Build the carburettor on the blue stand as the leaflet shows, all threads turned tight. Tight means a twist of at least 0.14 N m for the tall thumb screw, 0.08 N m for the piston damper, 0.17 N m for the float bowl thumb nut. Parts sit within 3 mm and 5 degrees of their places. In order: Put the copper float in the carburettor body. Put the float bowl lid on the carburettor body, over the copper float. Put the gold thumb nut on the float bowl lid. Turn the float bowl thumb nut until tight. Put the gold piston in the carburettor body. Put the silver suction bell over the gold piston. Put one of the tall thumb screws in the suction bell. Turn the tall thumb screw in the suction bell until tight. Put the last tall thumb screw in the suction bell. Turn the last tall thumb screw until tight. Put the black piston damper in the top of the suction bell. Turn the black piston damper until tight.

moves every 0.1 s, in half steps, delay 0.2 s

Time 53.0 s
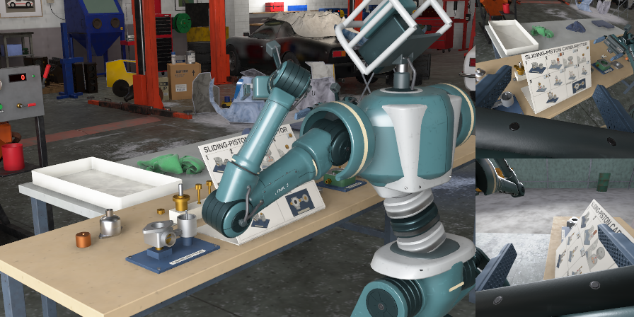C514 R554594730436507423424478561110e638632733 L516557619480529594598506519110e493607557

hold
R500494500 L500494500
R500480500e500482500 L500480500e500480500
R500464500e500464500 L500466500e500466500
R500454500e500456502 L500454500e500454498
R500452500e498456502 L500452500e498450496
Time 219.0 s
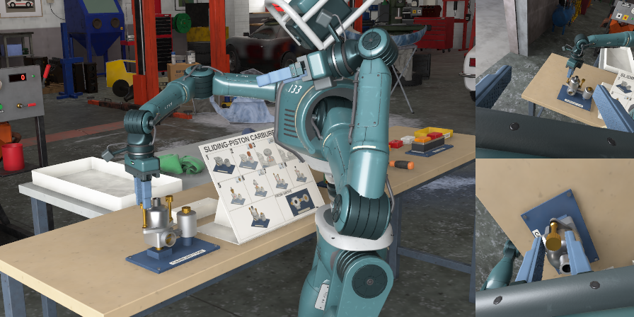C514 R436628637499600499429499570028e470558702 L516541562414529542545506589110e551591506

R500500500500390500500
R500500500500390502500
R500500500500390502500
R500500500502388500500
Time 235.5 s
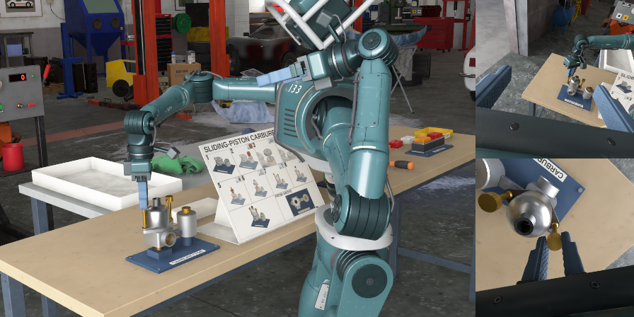C514 R436628636498600500487500401018e470562702 L516541562414529542545506589110e551591506

R500500502498612500500
R500500502498610500500
R500500502498610500500e500492500
R500500502500610500500
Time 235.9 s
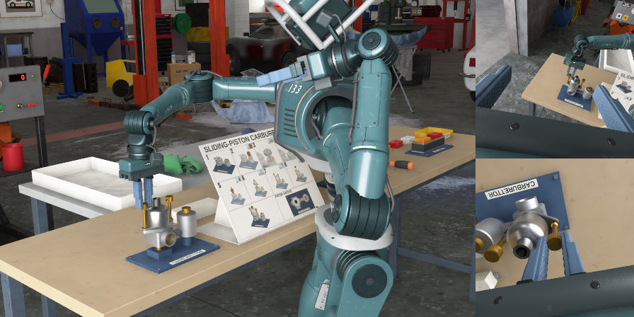C514 R436629636498600500418498443018e470562702 L516541562414529542545506589110e551591506

R500500502500612500500
R500500502500612500500
R500500502500610500500
R500500502498610500500e500488498
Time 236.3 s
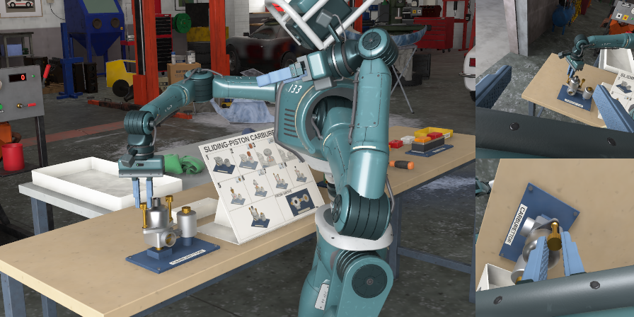C514 R436629636498600500403498523018e470560702 L516541562414529542545506589110e551591506

R500500502498612500500
R500500502500612498500
R500500502500610498500
R500500502500612500500
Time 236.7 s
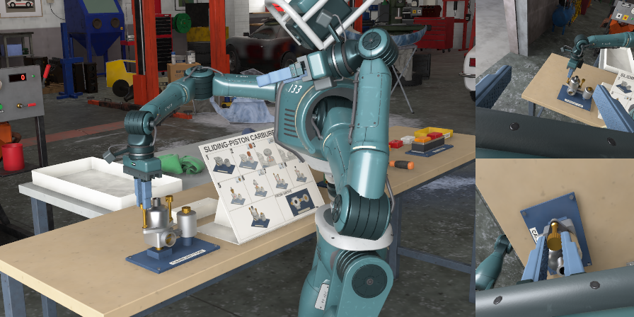C514 R436629636498600500451499587018e470558702 L516541562414529542545506589110e551591506

R500500502500612500500
R500500502498610500500
R500500502498610500500e502486500
R500500502498612500500
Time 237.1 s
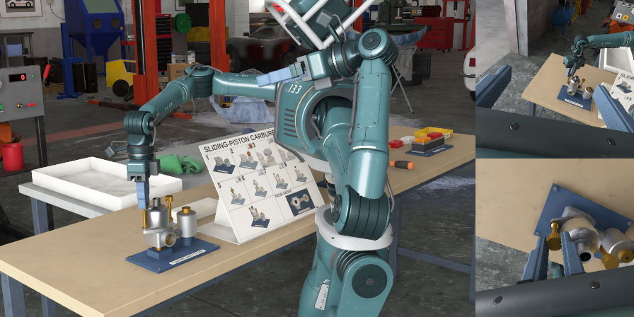C514 R436629636498600500532501595018e471557701 L516541562414529542545506589110e551591506

R500500502500612500500
R500500502500610500500
R500500502500608500500
R500500502500572500500
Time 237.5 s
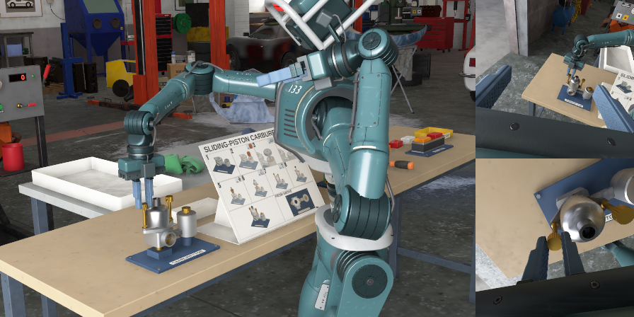C514 R436629636498600500592502539018e471554700 L516541562414529542545506589110e551591506

R500500502500530500500
hold
hold
R500500502500498500510
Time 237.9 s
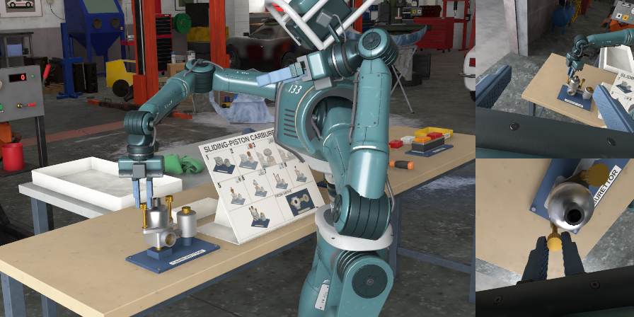C514 R436629636498600500600502496018e471554700 L516541562414529542545506589110e551591506

hold
R500500500
hold
R500500498500496500500
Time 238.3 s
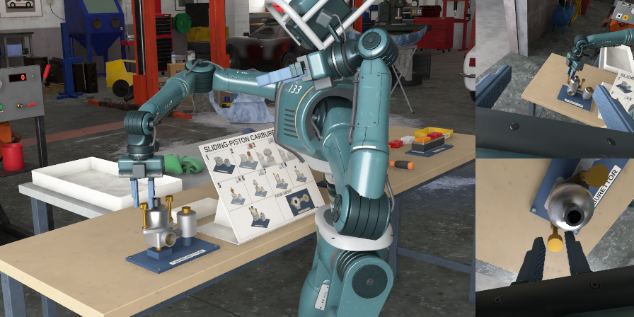C514 R436629637498600500600502497028e471554700 L516541562414529542545506589110e551591506

R500500498500462500500
R500500500500418500500
R500500502500396500500
R500500500500392500500
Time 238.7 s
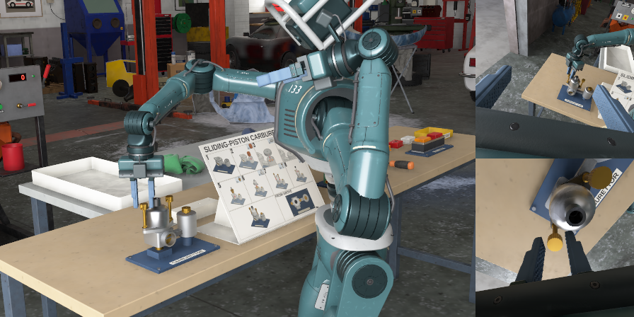C514 R436629636498600500598502518028e471555700 L516541562414529542545506589110e551591506

R500500500500390500500
R500500500500390500500
R500500500500388500500e500500500
R500500500500390500500
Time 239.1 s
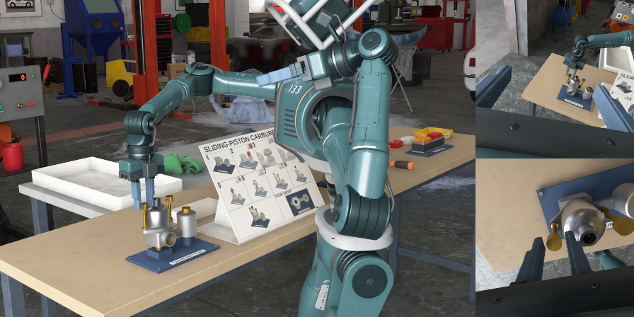C514 R436629636499600499554501584028e471557701 L516541562414529542545506589110e551591506

R500500500500390502500
R500502500500390502500
R500500500500388500500
R500500500502388500500
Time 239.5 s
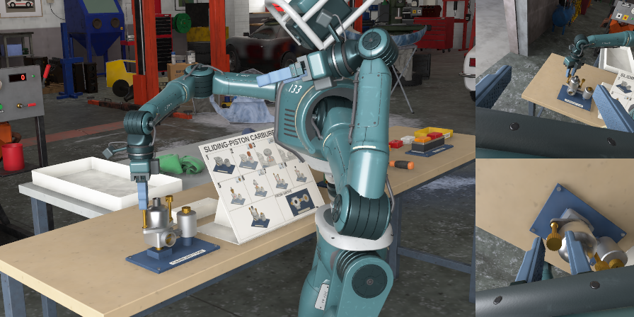C514 R436629636498600499474500597028e470558702 L516541562414529542545506589110e551591506

R500500500500390500500
R500500500500390500500
R500500500500390502500
R500500498500390502500
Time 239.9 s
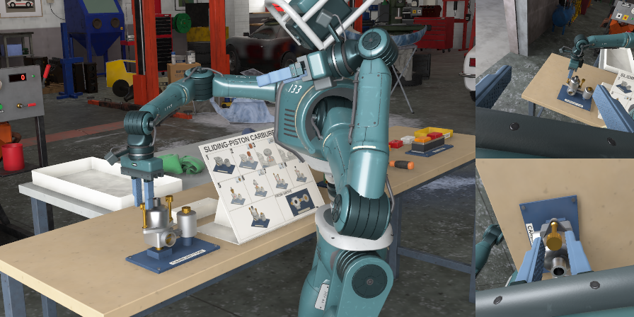C514 R436629637499600499411499545028e470560702 L516541562414529542545506589110e551591506

R500500500500390500500
R500500502502390500500
R500500500502390500500
R500500498500388500500e500496498
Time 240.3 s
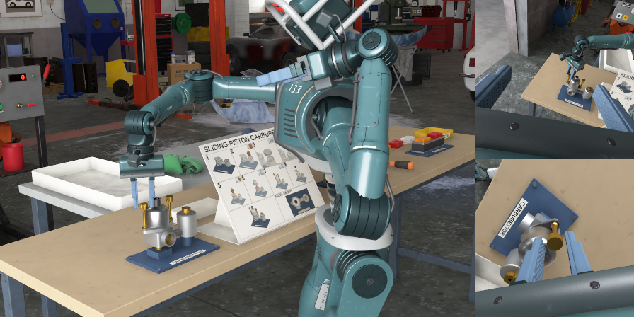C514 R436629636498600499407498464028e470562703 L516541562414529542545506589110e551591506

R500500500500390500500
R500500500500390500500
R500502500500388500500
R500500500500390500500
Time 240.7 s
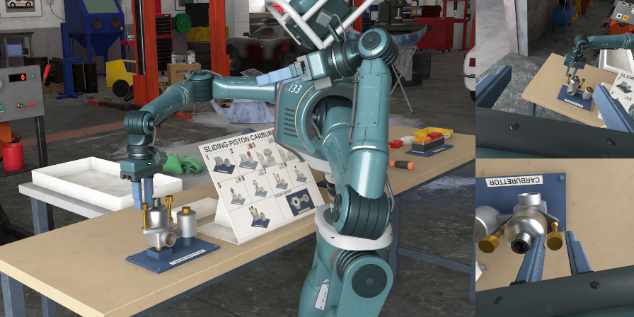C514 R436629636498600500464499407028e470562703 L516541562414529542545506589110e551591506

R500498500502390500500
R500500500502394502500
R500500500500426500500
hold
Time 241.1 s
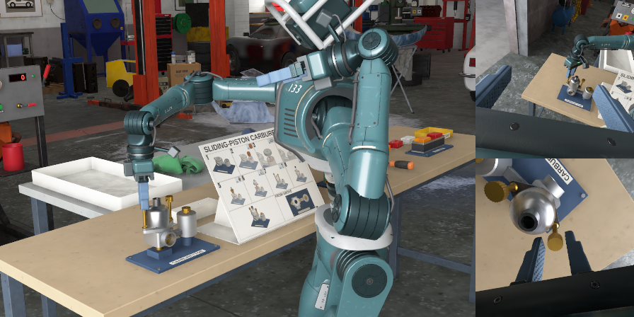C514 R436629636498600500545501411028e470563703 L516541562414529542545506589110e551591506

R500500500500494500500
R500500500500500500471
hold
hold
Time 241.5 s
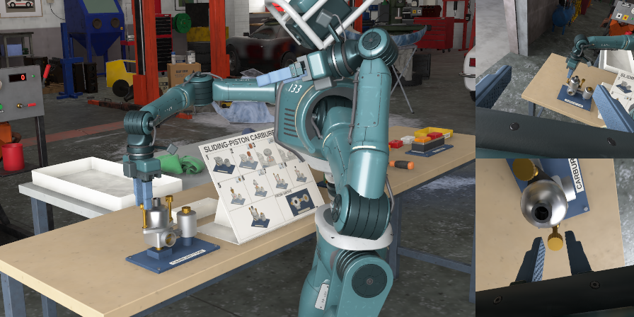C514 R436629636499600500564501423028e470563703 L516541562414529542545506589110e551591506

hold
R500500502500504500500
R500500502500538500500
R500500502500580500500
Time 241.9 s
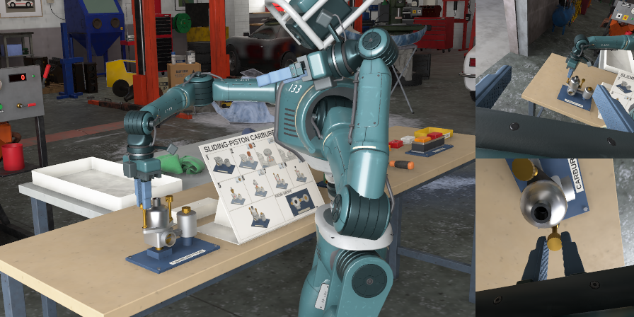C514 R436629636499600499563500423018e470563703 L516541562414529542545506589110e551591506

R500500502500604500500
R500500502500608500500
R500500502500610500500e500490498
R500500502500610500500
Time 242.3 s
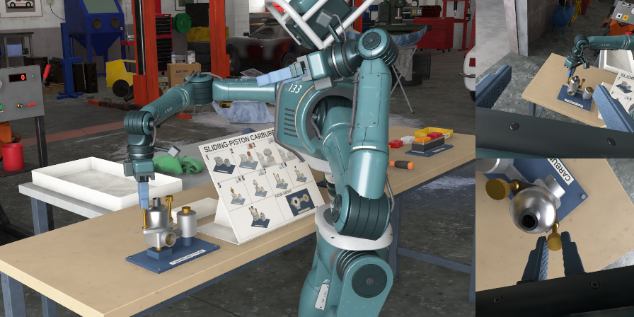C514 R436629636499600500508500400018e470563703 L516541562414529542545506589110e551591506

R500500502500610500500
R500500502500610500500
R500500502498610500500
R500500502498610500500
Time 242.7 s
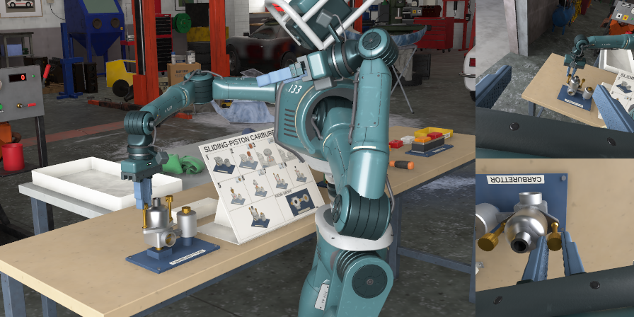C514 R436629636498600500433499426018e470562702 L516541562414529542545506589110e551591506

R500500502500610500500
R500500502500610500500e500492498
R500500502500608500500
R500500502500610500500
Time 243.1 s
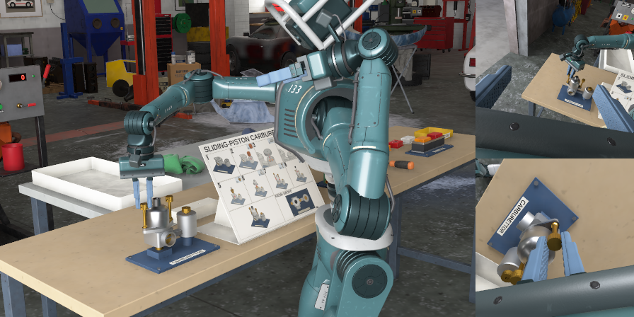C514 R436629636498600499400498500018e470561702 L516541562414529542545506589110e551591506

R500500502500610500500
R500500502500608500500e500490496
R500500502498610500500
R500500502498610500500
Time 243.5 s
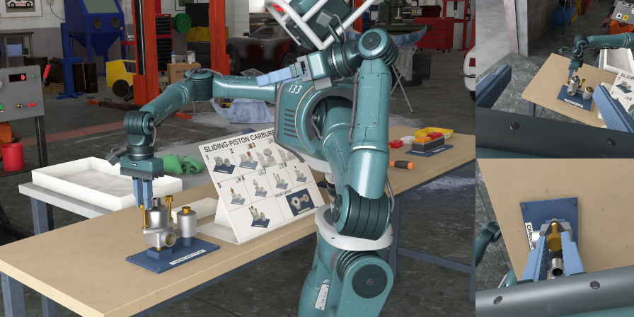C514 R436629636498600500432499573018e470559702 L516541562414529542545506589110e551591506

R500500502500610498500
R500502502500608498500
R500500502500574500500
R500500502500528500500
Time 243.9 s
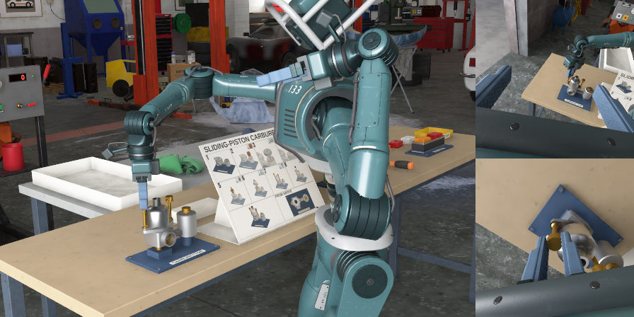C514 R436629636499600500508500600018e470558701 L516541562414529542545506589110e552591506

hold
R500500502500500500500
hold
R500500502500500500510
hold
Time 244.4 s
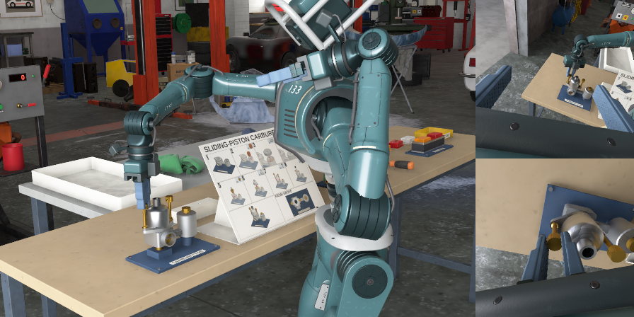C514 R436629636499600500530501595018e470558701 L516541562414529542545506589110e552591506

hold
R500500498
R500500498500496500500
R500500498500464500500
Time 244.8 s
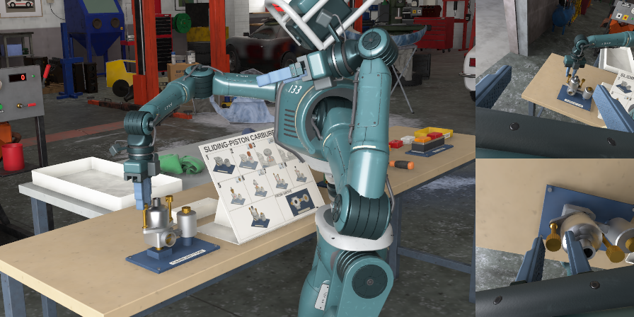C514 R436629637499600500531501595028e470558701 L516541562414529542545506589110e551591506

R500500500500422500500e500500500
R500500500500400500500
R500500500500396500500
R500502500500430500500
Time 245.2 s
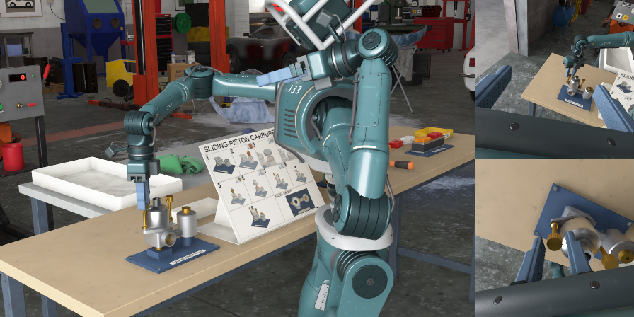C514 R436629636499600500492500600028e470558701 L516541562414529542545506589110e551591506

R500500500500472500500
hold
R500500500500500500471
hold
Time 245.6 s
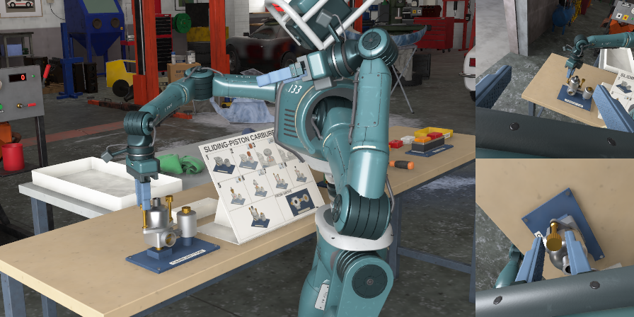C514 R436629636499600500452500588028e470559702 L516541562414529542545506589110e551591506

hold
hold
R500500502500504500500
R500500502500534500500
